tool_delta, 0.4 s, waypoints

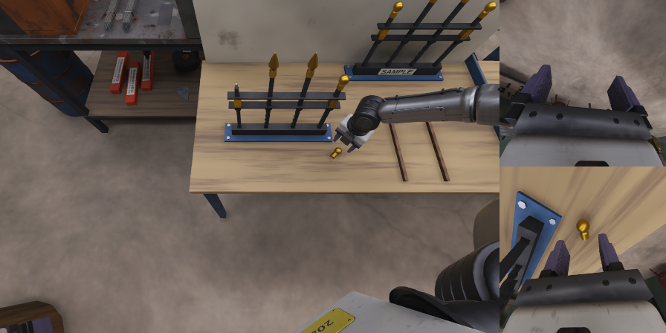R 332 724 377, 0 100 0, 70 0 -71, 50. L -471 576 -162, 0 100 0, 87 0 50, 94. Base. Head -30 69. Camera 814, 0 93 37, 100 0 0

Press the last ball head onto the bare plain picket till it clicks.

R501501515500500500500 L500500500 B500500500
